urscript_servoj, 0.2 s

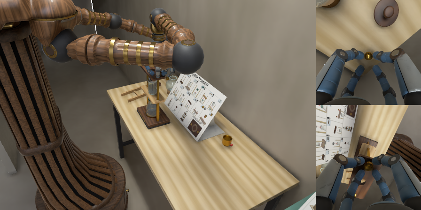R joints 41 90 -87 126 92 -93 -70, 526 -95 1077, -1 0 -100, -91 42 1, 36, tips 0 -28 179, 28 0 178, 0 28 179, -28 0 179. L joints 38 74 -104 54 84 -69 19, 823 394 772, 0 0 -100, -100 -1 0, 41, tips 0 30 179, 30 0 179, 0 -30 179, -30 0 179. Torso joints 365. Base. Camera 91 -1104 1642, 32 75 -58, 92 -39 0
servoj([0.7173, 1.5645, -1.5184, 2.2035, 1.5970, -1.6145, -1.2239]) # right
rq_move(208) # right
set_thumb([0.000, -0.028, 0.179]) # right
set_index([0.028, 0.000, 0.178]) # right
set_middle([0.000, 0.028, 0.179]) # right
set_ring([-0.028, 0.000, 0.179]) # right
servoj([0.6704, 1.2877, -1.8142, 0.9392, 1.4705, -1.2080, 0.3283]) # left
rq_move(202) # left
set_thumb([0.000, 0.030, 0.179]) # left
set_index([0.030, 0.000, 0.179]) # left
set_middle([0.000, -0.030, 0.179]) # left
set_ring([-0.030, 0.000, 0.179]) # left
set_torso([0.365])
set_base([0.000, 0.000, 0.0000])

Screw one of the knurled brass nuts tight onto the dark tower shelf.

servoj([0.7157, 1.5687, -1.5179, 2.2022, 1.6016, -1.6153, -1.6248]) # right
rq_move(207) # right
set_thumb([0.000, -0.027, 0.178]) # right
set_index([0.028, 0.000, 0.179]) # right
set_ring([-0.027, 0.000, 0.179]) # right
servoj([0.6722, 1.2902, -1.8137, 0.9435, 1.4712, -1.2104, 0.3301]) # left
rq_move(201) # left
set_middle([0.000, -0.031, 0.179]) # left
set_torso([0.363])
set_base([0.000, 0.000, -0.0002])
